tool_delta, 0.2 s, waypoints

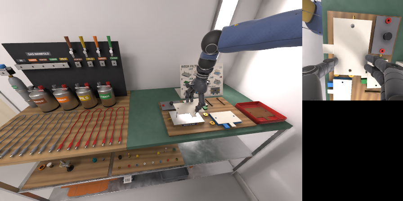R 269 400 511, -1 100 1, -14 -1 99, 75, tips 0 -52 176, 15 45 178, -15 45 178. Base. Camera 539, 0 59 81, 100 0 0

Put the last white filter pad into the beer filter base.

R500500503500500500485t500511499i500491499m500491499 B500500500
